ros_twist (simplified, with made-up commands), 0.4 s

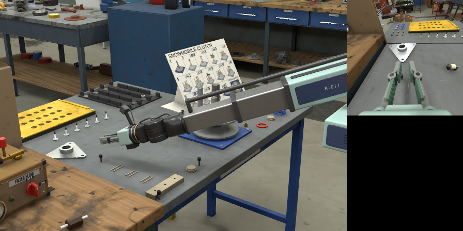R 858 436 90, 93 15 -33, 14 -99 -5, 17. Base. Camera -333 1516 795, 59 -72 -36, -78 -62 -2

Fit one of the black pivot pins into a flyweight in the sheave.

twist: {linear: {x: 0.003, y: 0.017, z: -0.007}, angular: {x: -0.03, y: -0.04, z: 0.00}}
gripper: {position: 0.017}
cmd_vel: {linear: {x: 0.000, y: 0.000}, angular: {z: 0.000}}
